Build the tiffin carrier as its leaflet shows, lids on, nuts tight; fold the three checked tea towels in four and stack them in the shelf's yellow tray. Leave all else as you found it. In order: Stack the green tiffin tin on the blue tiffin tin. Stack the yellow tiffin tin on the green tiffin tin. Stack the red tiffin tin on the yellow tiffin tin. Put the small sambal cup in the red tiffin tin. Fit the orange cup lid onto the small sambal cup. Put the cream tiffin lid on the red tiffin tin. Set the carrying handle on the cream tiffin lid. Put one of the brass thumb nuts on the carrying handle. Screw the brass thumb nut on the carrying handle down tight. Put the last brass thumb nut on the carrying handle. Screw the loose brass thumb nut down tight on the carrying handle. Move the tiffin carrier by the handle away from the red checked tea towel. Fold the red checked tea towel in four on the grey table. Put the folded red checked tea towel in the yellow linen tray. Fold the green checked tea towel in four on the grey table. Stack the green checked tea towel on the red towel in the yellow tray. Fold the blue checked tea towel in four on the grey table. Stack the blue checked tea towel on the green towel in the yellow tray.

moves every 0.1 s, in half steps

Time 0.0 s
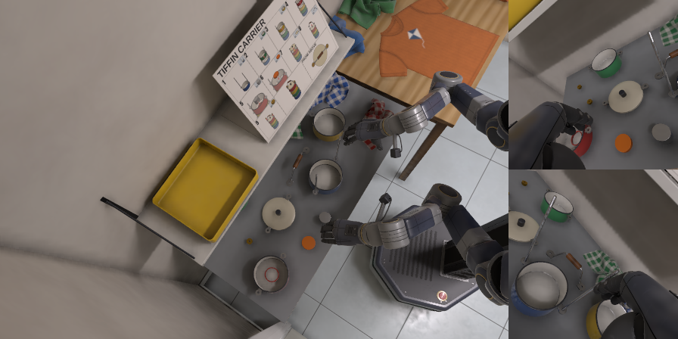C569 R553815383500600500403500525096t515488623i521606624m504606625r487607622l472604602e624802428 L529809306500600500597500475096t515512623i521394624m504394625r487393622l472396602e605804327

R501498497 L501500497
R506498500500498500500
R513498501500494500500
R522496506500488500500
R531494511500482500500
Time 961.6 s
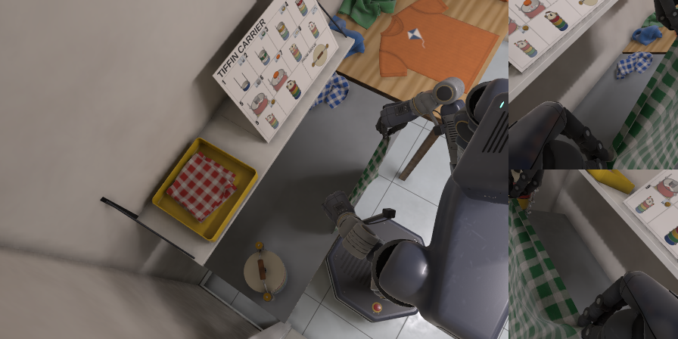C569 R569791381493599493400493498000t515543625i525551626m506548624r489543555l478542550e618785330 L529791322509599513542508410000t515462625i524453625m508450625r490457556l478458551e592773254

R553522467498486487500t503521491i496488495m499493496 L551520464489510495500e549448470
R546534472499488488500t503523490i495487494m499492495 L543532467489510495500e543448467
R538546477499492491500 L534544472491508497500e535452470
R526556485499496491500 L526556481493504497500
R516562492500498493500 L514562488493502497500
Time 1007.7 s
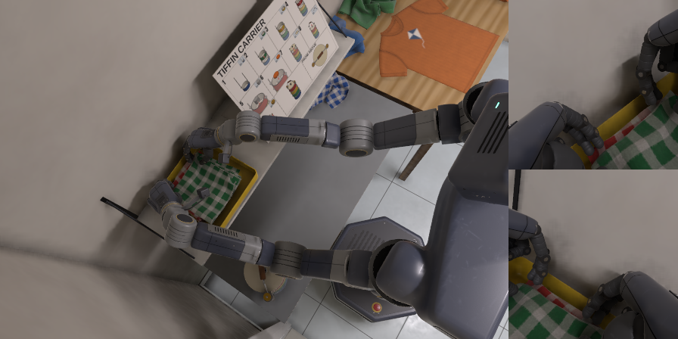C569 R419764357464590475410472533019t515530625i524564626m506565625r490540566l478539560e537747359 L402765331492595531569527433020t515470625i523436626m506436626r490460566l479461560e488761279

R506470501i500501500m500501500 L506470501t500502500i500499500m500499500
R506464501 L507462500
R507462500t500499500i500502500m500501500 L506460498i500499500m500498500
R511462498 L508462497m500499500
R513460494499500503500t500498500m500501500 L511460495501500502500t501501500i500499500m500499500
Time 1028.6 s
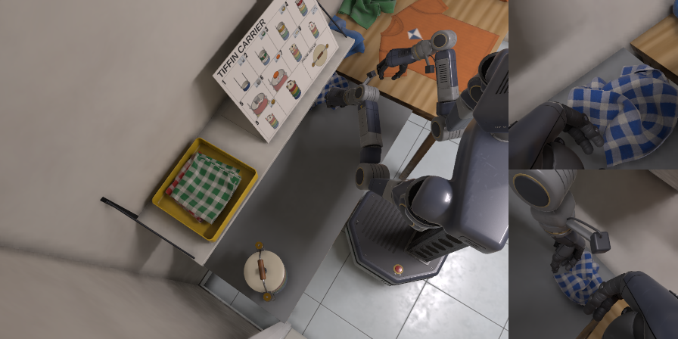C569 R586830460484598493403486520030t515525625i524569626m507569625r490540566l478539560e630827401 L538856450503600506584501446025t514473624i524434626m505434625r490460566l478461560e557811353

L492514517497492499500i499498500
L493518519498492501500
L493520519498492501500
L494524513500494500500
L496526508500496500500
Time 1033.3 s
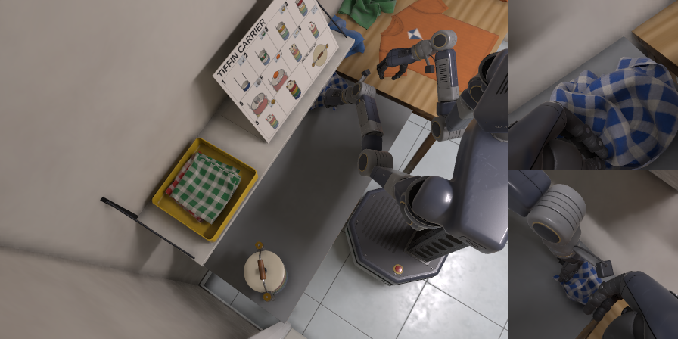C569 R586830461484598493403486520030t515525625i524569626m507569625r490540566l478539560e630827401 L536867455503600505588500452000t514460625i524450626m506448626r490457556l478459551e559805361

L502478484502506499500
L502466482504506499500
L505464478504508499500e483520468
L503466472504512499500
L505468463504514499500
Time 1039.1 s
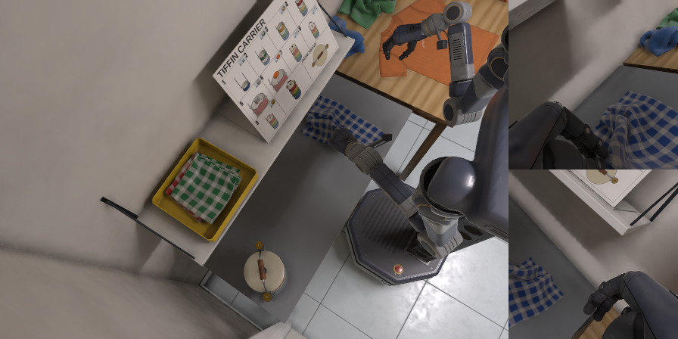C569 R585798460484598493403486521030t515525625i524569626m507569625r490540566l478539560e631795400 L538827392502598522555517418000t514460625i524450626m506448626r490457556l478459551e595791297

R485528488498516497500
R478538485498522497500
R473548482499526496500
R470556479498530494500
R467558479497532495500
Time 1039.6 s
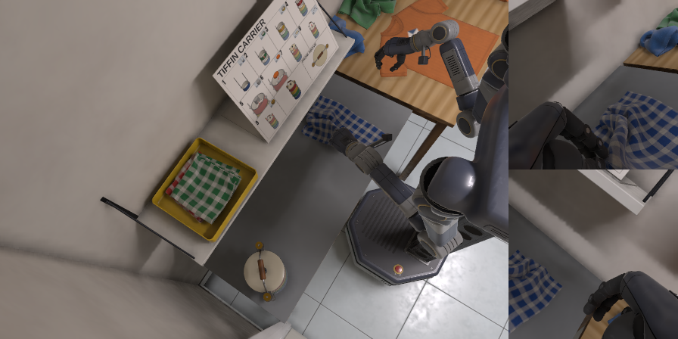C569 R578810457487599493410491542030t515525625i524569626m507569625r490540566l478539560e641794390 L538827392502598522555517418000t514460625i524450626m506448626r490457556l478459551e595791297

R467558479497532495500i500499500m500499500
R468560478498532494500
R469562475498532494500
R475564466497532495500
R484566458498528497500t500501500
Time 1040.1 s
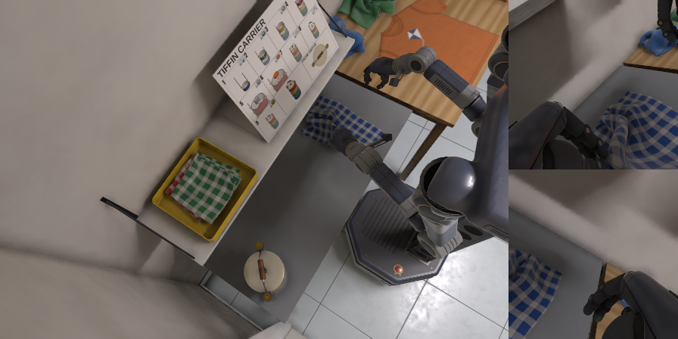C569 R570826451491599494424497565029t515525625i524568626m507568625r490540566l478539560e650792385 L538827392502598522555517418000t514460625i524450626m506448626r490457556l478459551e595791297

R496564450499520496500
R507560445501514497500
R515554442501508497500
R521550441501504497500 L502498499
R525546443502502499500
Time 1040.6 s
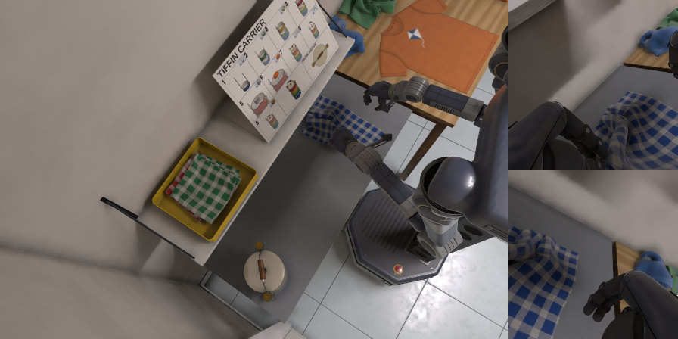C569 R572844435494600494435500576028t515526625i524568626m507568625r490540566l478539560e660789380 L538827392502598522555517418000t514460625i524450626m506448626r490457556l478459551e595791297

R525544443502500499500
R525544443502500499500
R525544443503500498500
R522544447
R520544453
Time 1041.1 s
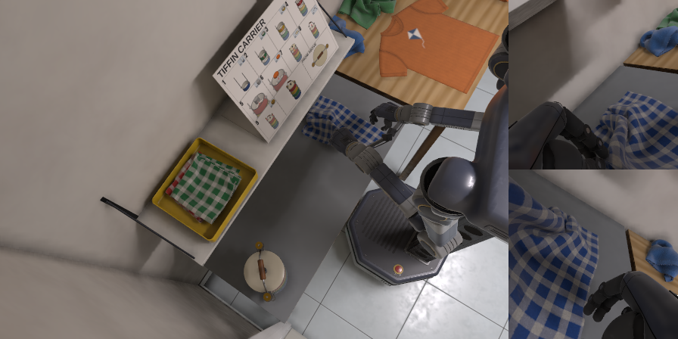C569 R578856420495600497435499576028t515526625i524568626m507568625r490540566l478539560e667783373 L538827392502598522555517418000t514460625i524450626m506448626r490457556l478459551e595791297

R513542472
R507538488499500498500
R502528496
R502522499
R500516500
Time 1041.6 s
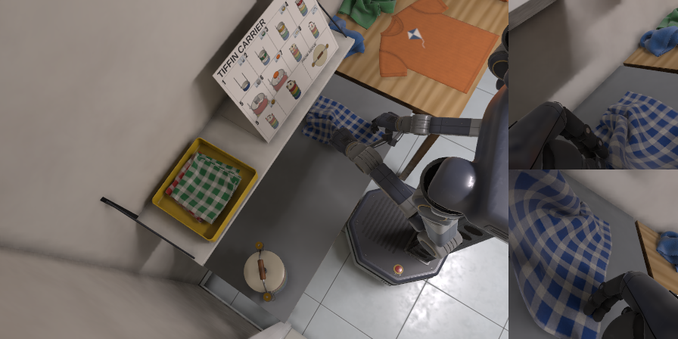C569 R579865416496600496435500576028t515526625i524568626m507568625r490540566l478539560e666783371 L538827392502598522555517418000t514460625i524450626m506448626r490457556l478459551e595791297

R500512500
hold
hold
hold
Rt500505500i500494500m500495500
hold
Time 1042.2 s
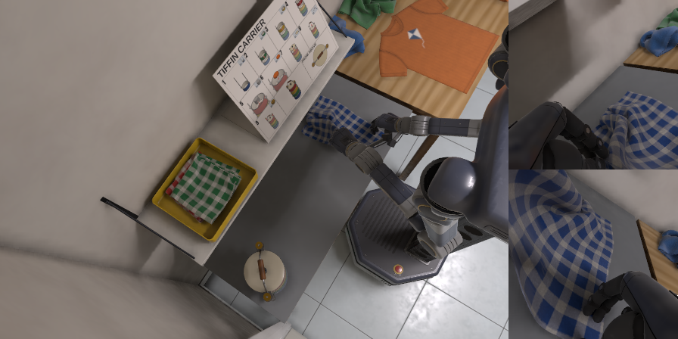C569 R579867416496600496435500576023t515528625i524565626m507566625r490540566l478539560e665784371 L538827392502598522555517418000t514460625i524450626m506448626r490457556l478459551e595791297

R502502499t500505500i500493500
Rt500505500i500493500m500496501
Rt500505500i500493500m500496501
Rt500505500i500493500m500496501
Rt500505500i500493499m500495500
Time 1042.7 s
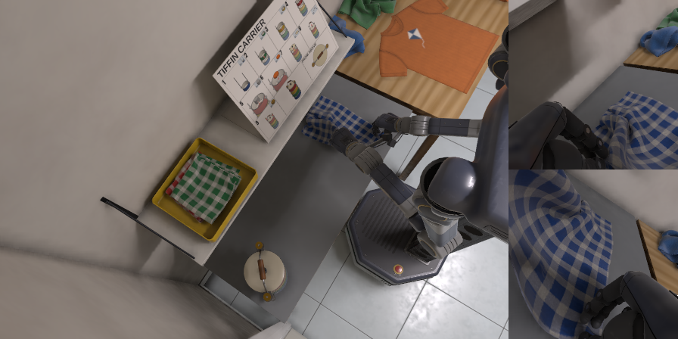C569 R579867416496600496435500576007t515535625i524555626m506558625r490540566l478539560e665784371 L538827392502598522555517418000t514460625i524450626m506448626r490457556l478459551e595791297

Rt500505500i500493499m500495500
Rt500505500i500493499m500495500
Rt500506499m500495500
Rt499506499i499496499m500495500
Rt499508499m500495500
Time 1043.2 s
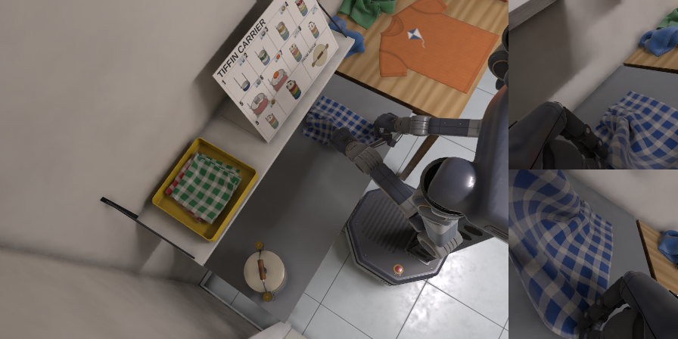C569 R579867416496600496435500576000t516538625i524548625m507553626r490540566l478539560e665784371 L538827392502598522555517418000t514460625i524450626m506448626r490457556l478459551e595791297

Rt500507498i499497499m500498499
Rt500515495i498494498m499494497r500500498l501500498
Rt501522491i496490496m499490495r500500497
Rt501524489i496490495m499489494l501500497
Rt501524490r500500497l501500497
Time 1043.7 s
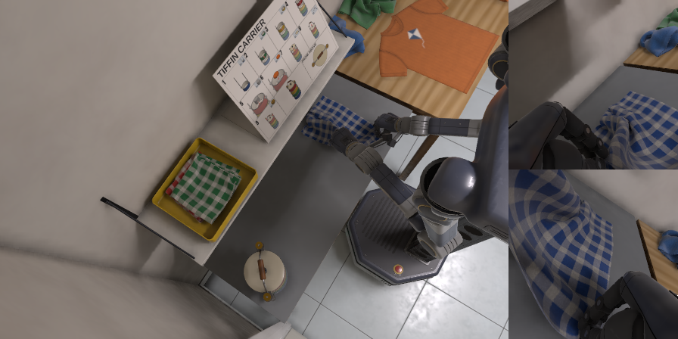C569 R579867416496600496435500576000t516540625i524546624m507552625r490540563l479539557e665784371 L538827392502598522555517418000t514460625i524450626m506448626r490457556l478459551e595791297

Rr500500497
Ri496491496r500500497l500500498
Rr500500497l500500498
R502504499l500500498
Rr500501497l500501498
Rl500501498
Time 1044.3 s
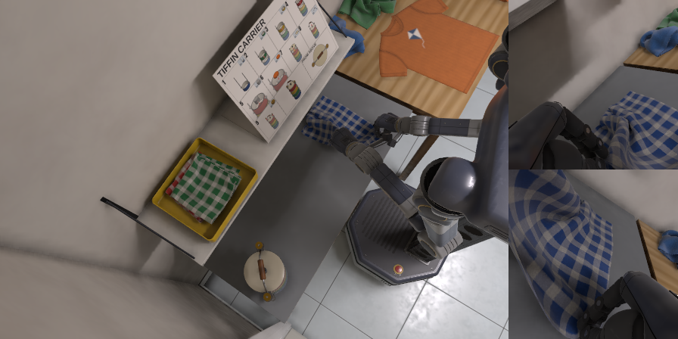C569 R579867416496600497435500576000t516541625i525546624m508552625r490540559l479540553e665784371 L538827392502598522555517418000t514460625i524450626m506448626r490457556l478459551e595791297

hold
R502504499500500500500r500501498l500501499
Rl500501499
Rr499501499
Rr499502499l500501499
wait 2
R500492500500498500500 L499492496
R499478503498496501500 L498486494
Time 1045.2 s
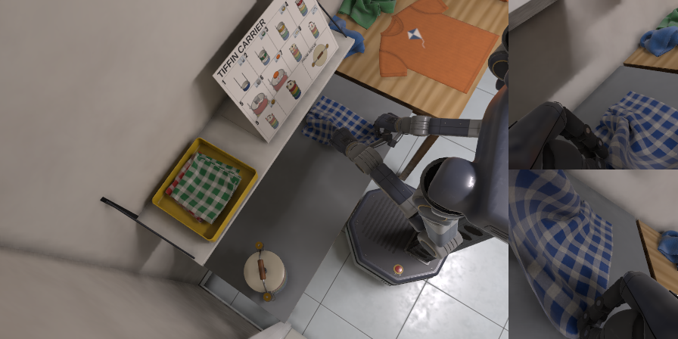C569 R579867416496600497434500576000t517541625i525546624m508553625r490543556l478542551e665784371 L538827392502598522555517418000t514460625i524450626m506448626r490457556l478459551e595791297

R498464504499494503500 L500486493
R497456507499492503500 L500486493
R496448512501490504500 L499482491
R495440518502488506500 L499482491
R494434528504484507500 L499480491
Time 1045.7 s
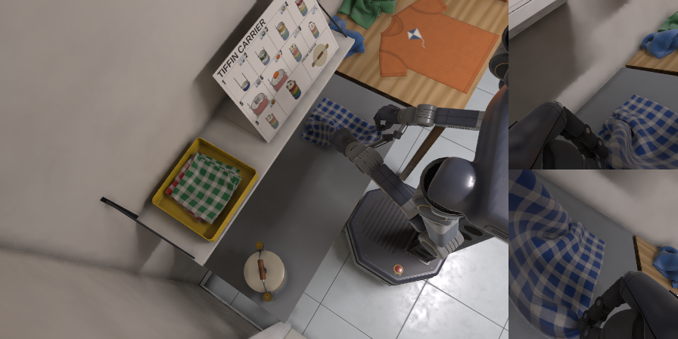C569 R578854419493600496428497570000t517541625i525546624m508553625r490543556l478542551e671782375 L537822390502598522555517418000t514460625i524450626m506448626r490457556l478459551e596791297

R493430533506482508500 L501478490
R492428534507480510500 L501474490503500501500
R492426534507480510500 L501470490
R495426532506480508500 L499466488
R495426529506482508500 L499464488501500502500
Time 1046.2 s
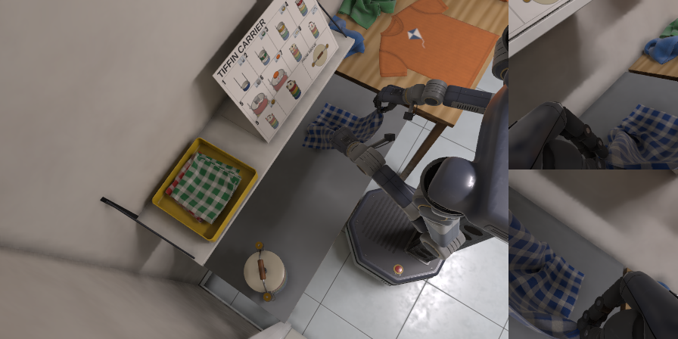C569 R576834429485599500417487555000t517541625i525546624m508553625r490543556l478542551e677781385 L537814388502597523555519418000t514460625i524450626m506448626r490457556l478459551e597791296

R496426527504482509500 L502462489504500502500
R499424524504482509500 L502460489504500502500
R503422522504482507500 L501460487504500502500
R504422521503482505500e504500536 L501460487504500502500
R505422518502482506500 L501460487
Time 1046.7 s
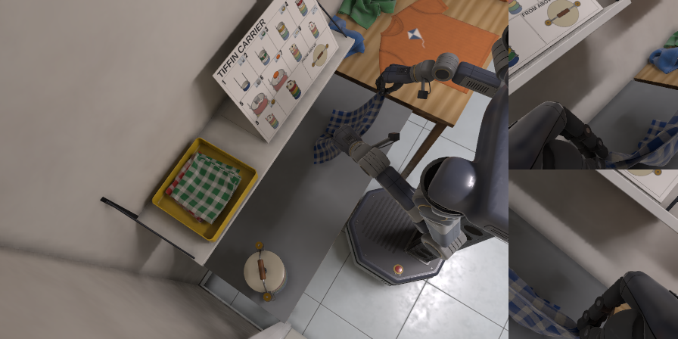C569 R576813436478597500410479539000t517541625i525546624m508553625r490543556l478542551e680781394 L537804385499596527554523419000t514460625i524450626m506448626r490457556l478459551e597791296

R505424516502482506500 L501460487501500502500
R504428514502484506500 L502462489504500502500
R505436511501486504500 L501466490504500502500
R506450508502490503500 L501472490
R504468507501494502500 L500478493501500502500
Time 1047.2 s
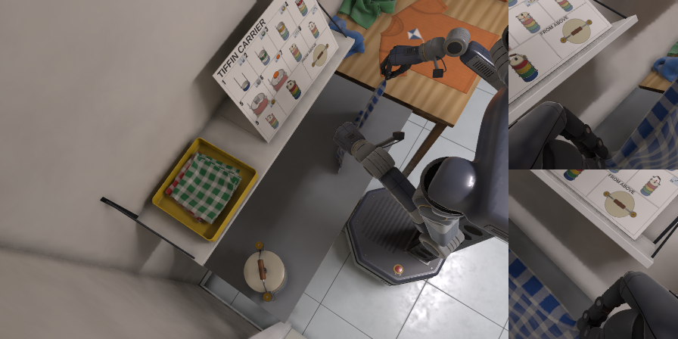C569 R577795440473596498407474525000t517541625i525546624m508553625r490543556l478542551e675784399 L537794382498596529554525420000t514460625i524450626m506448626r490457556l478459551e596791297

R502484503501496502500
L501496497
hold
hold
hold
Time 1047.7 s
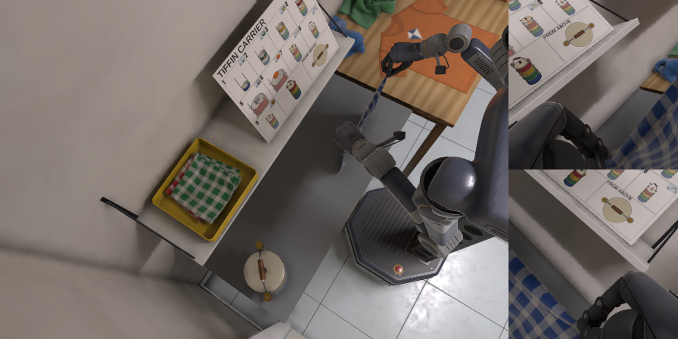C569 R577793441472596498406474523000t517541625i525546624m508553625r490543556l478542551e673785400 L537793382497596529554526420000t514460625i524450626m506448626r490457556l478459551e596791297

hold
hold
R503498501
hold
hold
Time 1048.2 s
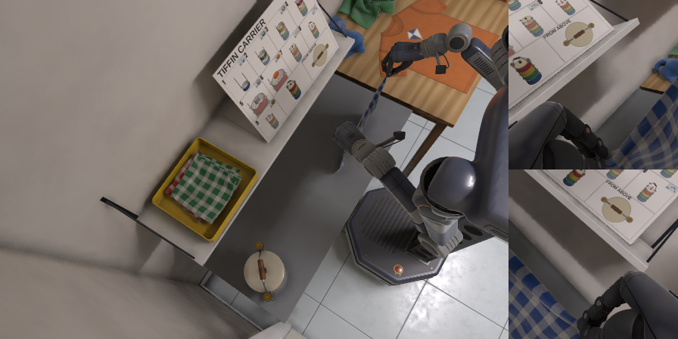C569 R577793441473596498406474523000t517541625i525546624m508553625r490543556l478542551e673785400 L537793382497596529554526420000t514460625i524450626m506448626r490457556l478459551e596791297

hold
hold
R501488497e502488503 L501488497e503488501
R501474497e502472503 L501474497e503474501
R502468499e501466502 L502466499e502466499
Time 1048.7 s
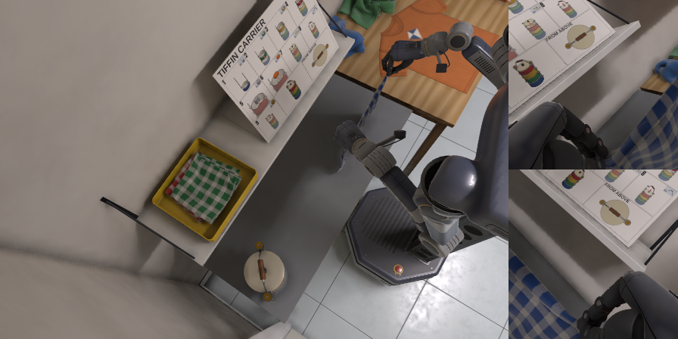C569 R577790441473596498406474523000t517541625i525546624m508553625r490543556l478542551e673782400 L537790382497596529554526420000t514460625i524450626m506448626r490457556l478459551e596789298

R502474499e501472502 L502474499e502472499
R501486497e501486502 L501488497e502486499
R501496497
hold
hold
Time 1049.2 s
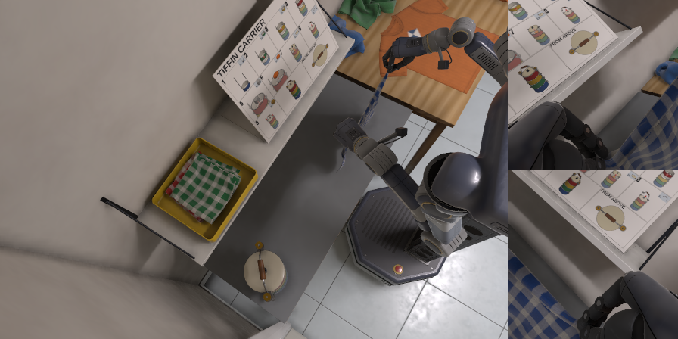C569 R577787441473596498406474523000t517541625i525546624m508553625r490543556l478542551e674778400 L537787382497596529554526420000t514460625i524450626m506448626r490457556l478459551e596785298

hold
hold
hold
hold
hold
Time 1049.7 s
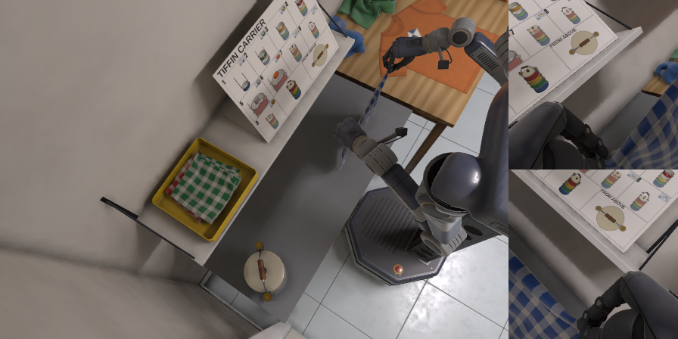C569 R577787441473596498406474523000t517541625i525546624m508553625r490543556l478542551e674778400 L537786382497596529554526420000t514460625i524450626m506448626r490457556l478459551e596785298

hold
hold
hold
hold
hold
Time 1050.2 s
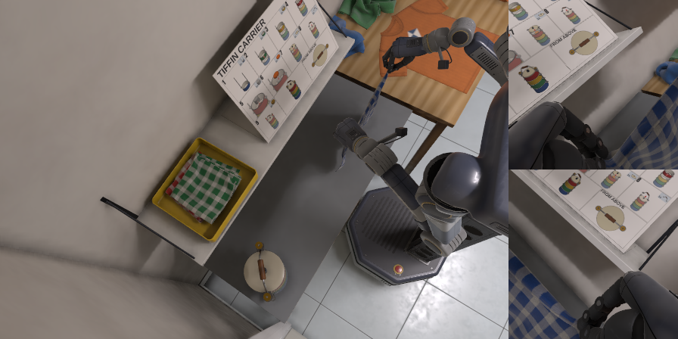C569 R577787441473596498406474523000t517541625i525546624m508553625r490543556l478542551e674778400 L537786382497596529554526420000t514460625i524450626m506448626r490457556l478459551e596785298

hold
hold
hold
R512502492501498497500 L513500491499502498500
R524504482498494494500 L525504483496506498500
R537506473499488491500 L537506473492508496500
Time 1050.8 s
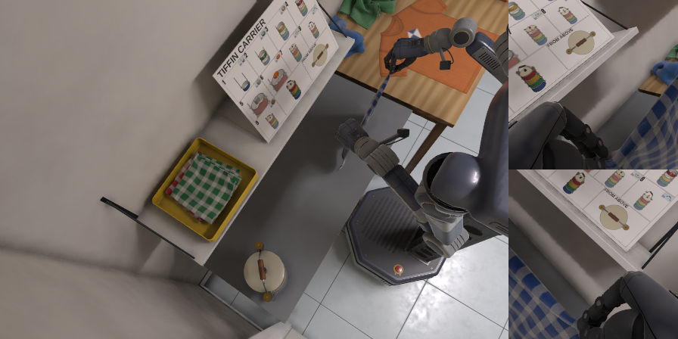C569 R579787439475597497405476521000t517541625i525546624m508553625r490543556l478542551e676777400 L539787381499596528552524418000t514460625i524450626m506448626r490457556l478459551e598784296

R547506466499484488500 L547508466489510495500
R552508463499484488500 L553508465489510495500
R554510462498484487500t501523490 L555510464489510495500
R554510462498482487500 L554510462488512493500
R554510462498482487500 L554510462488512493500
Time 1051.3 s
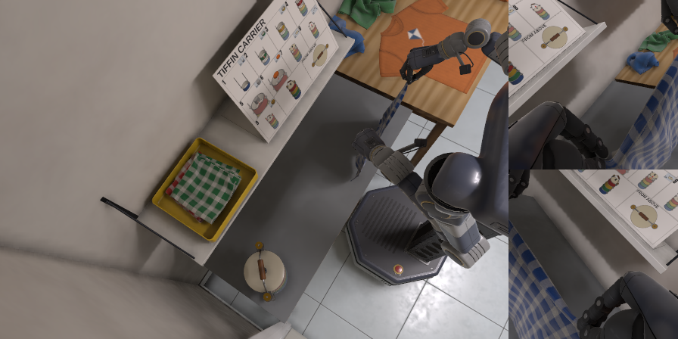C569 R593790429487599493401487507000t517541625i525546624m508553625r490543556l478542551e688767396 L553790371506598518545513412000t514460625i524449626m506448626r490457556l478459551e607778288

R552512463498484487500 L553512465488512493500
R551516464498484487500e538452482 L552516466488512493500
R546526467499484488500 L548528468488510493500
R541540471499488488500e517472467 L541540471489508495500
R530552480501492490500e499494458 L529552478492506496500
